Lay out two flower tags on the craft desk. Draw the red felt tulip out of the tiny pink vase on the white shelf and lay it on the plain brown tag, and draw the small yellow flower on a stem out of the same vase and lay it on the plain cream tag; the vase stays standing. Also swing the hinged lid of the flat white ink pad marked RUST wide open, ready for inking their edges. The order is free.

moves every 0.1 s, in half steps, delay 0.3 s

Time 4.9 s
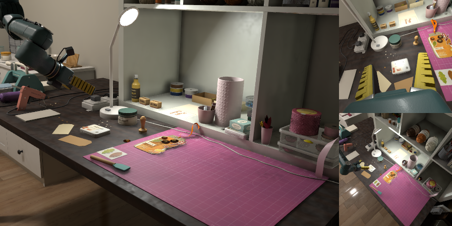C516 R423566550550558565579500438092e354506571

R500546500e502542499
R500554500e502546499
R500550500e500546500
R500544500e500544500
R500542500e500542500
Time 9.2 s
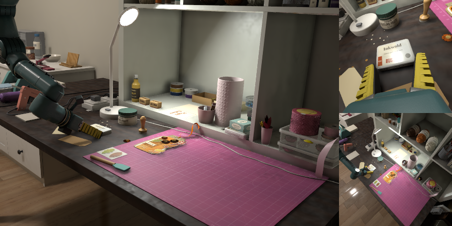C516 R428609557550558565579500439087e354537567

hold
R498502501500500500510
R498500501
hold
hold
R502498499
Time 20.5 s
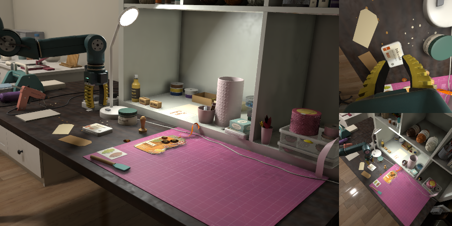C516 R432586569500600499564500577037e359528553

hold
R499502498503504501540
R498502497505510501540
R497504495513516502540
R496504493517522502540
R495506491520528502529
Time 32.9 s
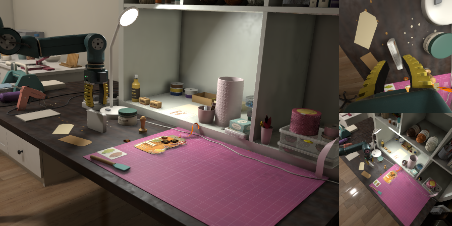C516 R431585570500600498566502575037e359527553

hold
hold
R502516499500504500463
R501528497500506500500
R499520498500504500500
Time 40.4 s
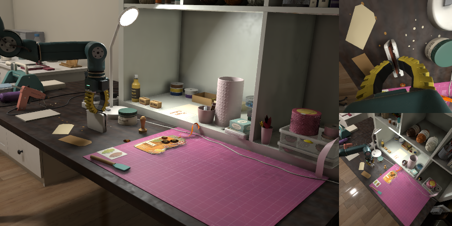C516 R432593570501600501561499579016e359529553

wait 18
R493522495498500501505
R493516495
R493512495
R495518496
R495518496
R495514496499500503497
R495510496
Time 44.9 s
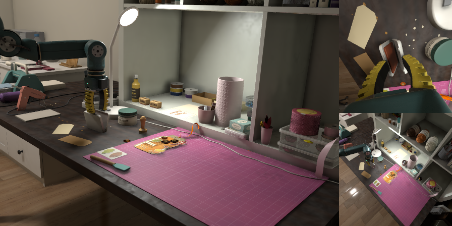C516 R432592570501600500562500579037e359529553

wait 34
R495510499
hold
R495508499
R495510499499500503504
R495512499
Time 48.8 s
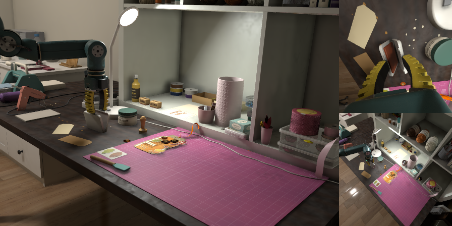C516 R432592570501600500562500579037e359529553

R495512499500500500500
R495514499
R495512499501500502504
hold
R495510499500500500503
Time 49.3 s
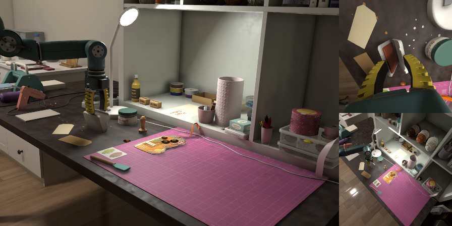C516 R432592570500600500562500579043e359529553

R495508499
R495508499500500500504
hold
R497506499501500502503
hold
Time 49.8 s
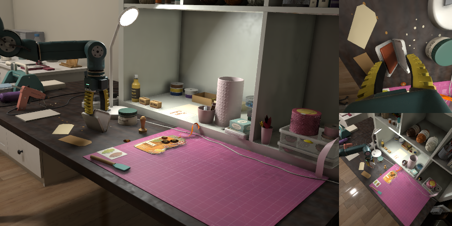C516 R432592570501600500562500579054e359529553

R500504500500500500505
R500506500
R500504500
R500506500
R500508500500500500511
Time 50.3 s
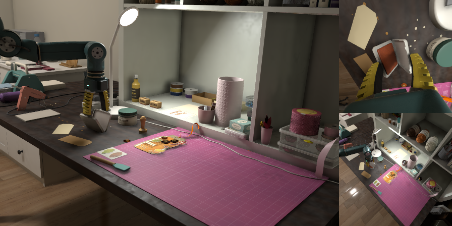C516 R431593570500600500562500579071e359529553

R500508500
R499508498
R500508500
R500506500
hold
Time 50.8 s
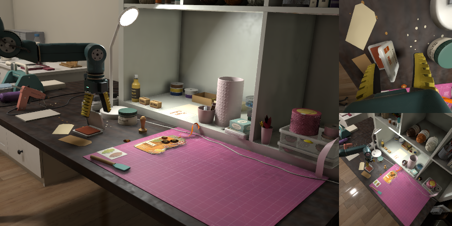C516 R431595570500600500562500579082e359529553

hold
hold
R493494492500500500460
R490486487500500500460
R496486498498500501460
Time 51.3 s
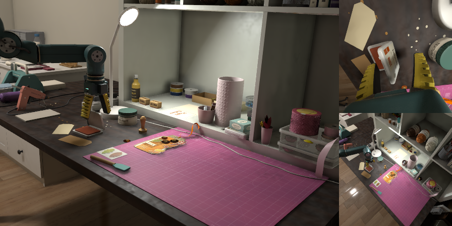C516 R431596569500600500562500579082e359530553

R511488515500500500462
R517492525500500500500
R518494527
R514500531
R510508533
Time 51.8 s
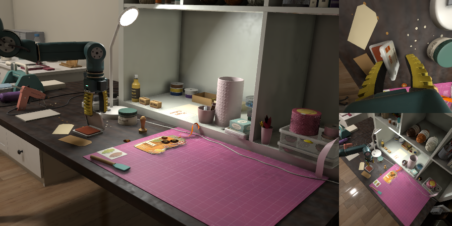C516 R431593570500600500562500579044e358529553

R508512534
R507514533
R508520530
R511524526
R511528519
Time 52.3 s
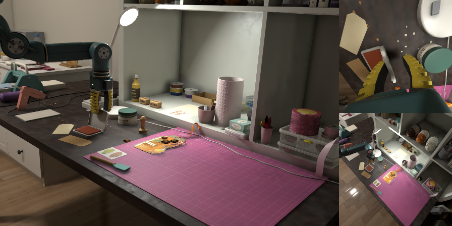C516 R435594578500600500562500579039e364530555

R507530512
R503530505
R501528502
R500528500
R500526500
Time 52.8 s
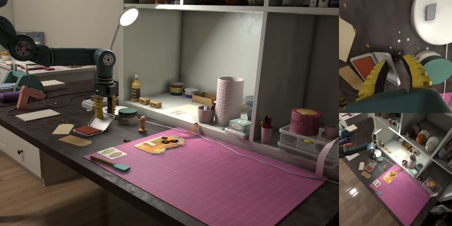C516 R437602584500600500562500579039e368532558

R500516500
hold
hold
hold
R499476498e494502497
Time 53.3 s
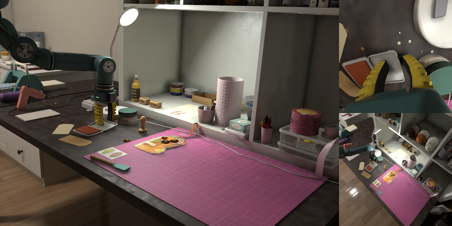C516 R437608585500600500562500579039e369534558

R497452495500500500521e489496493
R499432491505504501500e489490493
R505422488513510502500
R513440486520516502500
R519466485524520502500
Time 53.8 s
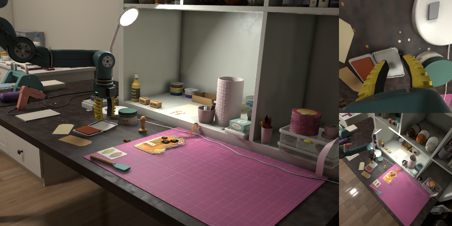C516 R437601584500600501562499578043e368534557

R523482484527522503500
R523488484529524502500
R523488484529524502500
R523488484529524502500
R524488486529522502500
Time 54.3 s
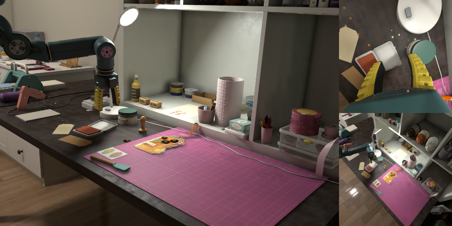C516 R441589580500598522575485565060e366531557

R521488485529522502500
R523488484529524502500
R523488484527524503500
R523488484527522503500
R523488484529522502500
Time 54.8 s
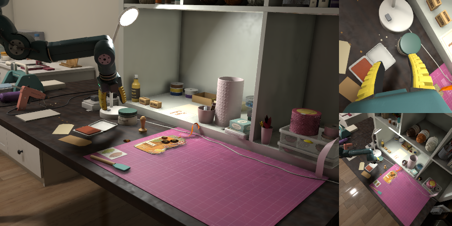C516 R447586576507588547587472540060e368531557

R521488485529524502500
R523488484529524502500
R523488484529524502500
R525488483529524502500
R523488484529524502500
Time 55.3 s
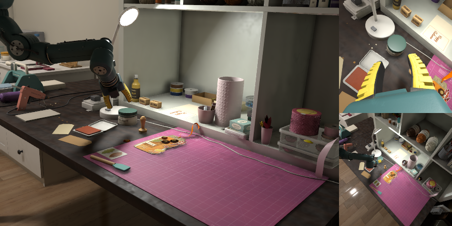C516 R454582571517573567594467512060e372532556

R523488484529522502500
R523488484529522502500
R523488484529524502500
R522488482529524502500
R522488482529524502500
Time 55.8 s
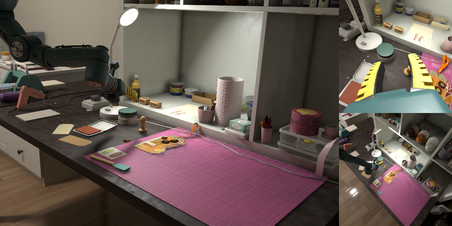C516 R460579567532553579594470482060e374533554

R525488483529524502500
R523488484528524500500
R524486481528524500500
R522488482529522502500
R522488482527522503500
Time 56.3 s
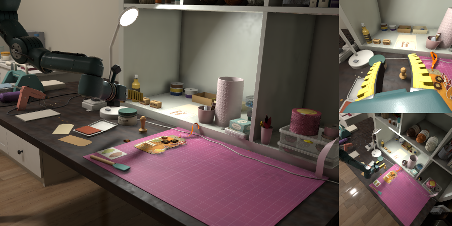C516 R467576562550531581587481454060e376534552

R519490485524520502500
R515494489519516501500
R509494492512510500500
R507496496507506500500
R505498497504504500500
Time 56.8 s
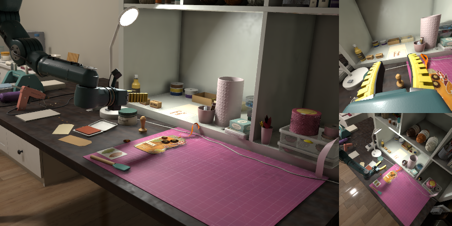C516 R473573558565513575576496435060e375535552

hold
hold
hold
B502500500
B509500500
B518500500
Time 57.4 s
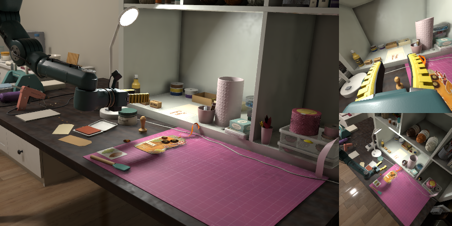C516 R474572557568509573573500432060e375536552

B528500499
B537500499
B545500499
B551500499
B557500499
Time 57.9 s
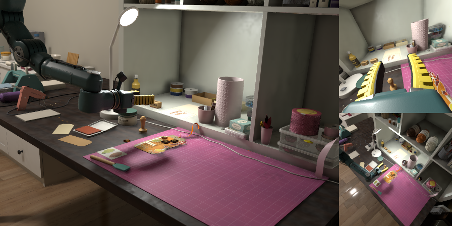C516 R481572551568509572573500431060e380536547

B562501499
B565501499
B567500499
B568500499
B568501499
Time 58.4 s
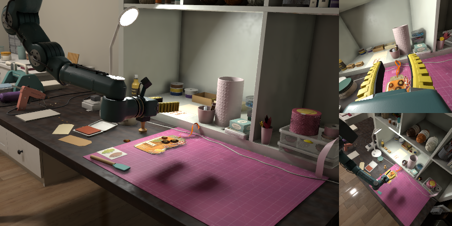C516 R503572529569509572573500431060e402536527

B566501499
B562500499
B557500499
B552501499
B545501499
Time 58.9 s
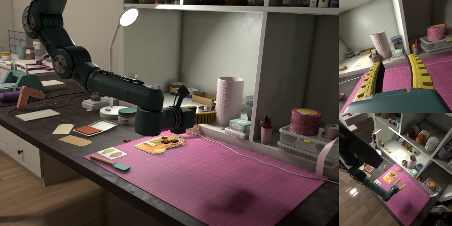C516 R528572506569509572572500431060e429536501

B537500499
B529500500
B520501500
B510500500
hold
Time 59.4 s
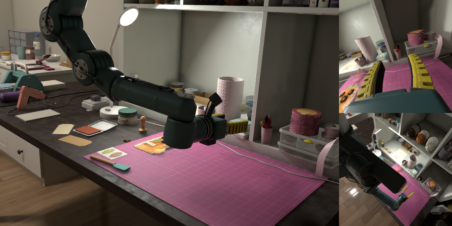C516 R548572485569509572572500431060e448536482

hold
hold
hold
hold
R511502515
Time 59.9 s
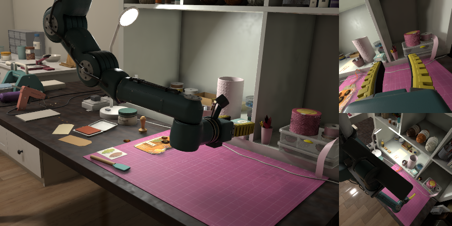C516 R551572483569509572572500431060e452536479

R525504532
R537506548
R546508559
R553510567
R556512569500500500500
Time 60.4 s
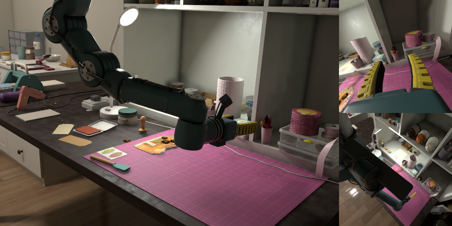C516 R555573487569509572572500431060e453536479

R551510565
R544508556
R530506540
R520504526501500502500
R509502511
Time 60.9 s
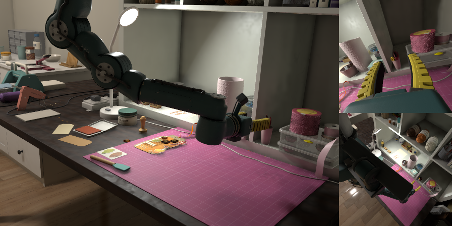C516 R568575504568508572573500431060e462536479

hold
hold
hold
R510502510500500500474
R518504519
R523502524
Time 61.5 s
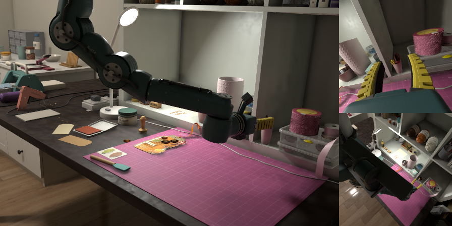C516 R572576510568509572573500431060e466536480

R521502520
R521502520
R521502520
R520502523
R518502519
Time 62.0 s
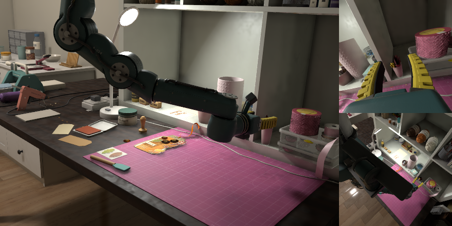C516 R577577515568508573573501431059e470536481

R511502512
R502502503
hold
R502500499500500500472
R502500499
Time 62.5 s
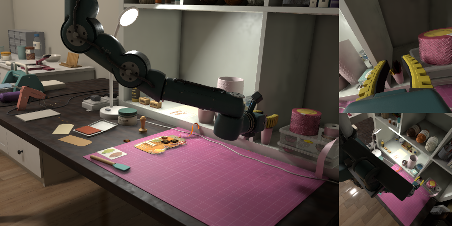C516 R582577520568508573573500431035e475536482

hold
hold
hold
hold
hold
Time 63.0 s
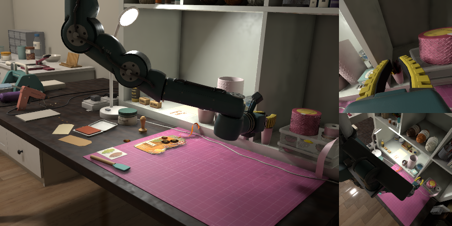C516 R582577520568508573573500431016e475535482

hold
R500500500500500500497
hold
hold
hold
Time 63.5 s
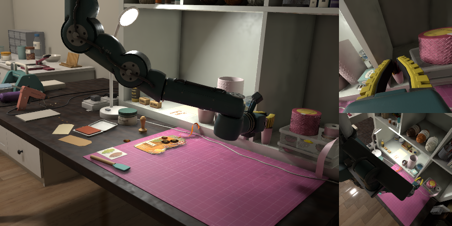C516 R582577520568508573573500431010e475535482

hold
hold
R497482495
R494464490
R492454486
